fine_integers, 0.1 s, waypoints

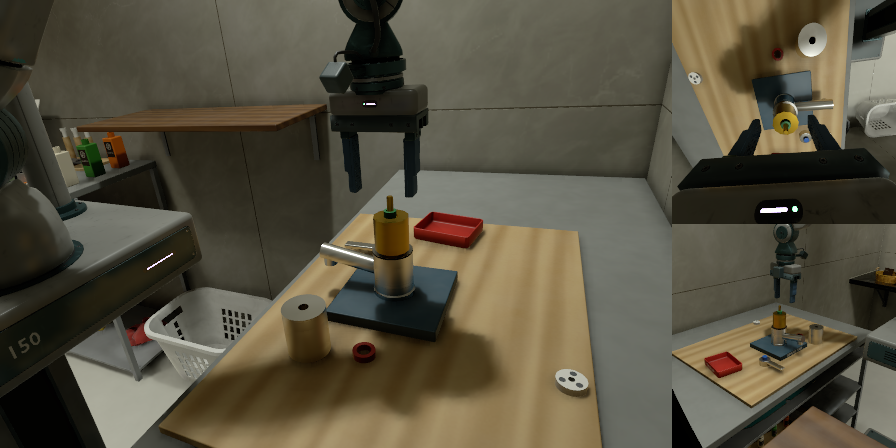R 487 249 208, 0 0 -100, -100 3 0, 67. Base. Camera 681 -249 392, -43 81 -40, 90 43 -10
48708,24918,20828,21820,-22579,-49,6686,0,0,0

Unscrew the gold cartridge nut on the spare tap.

48761,27363,20711,18727,-25192,-43,6686,-23,0,-1
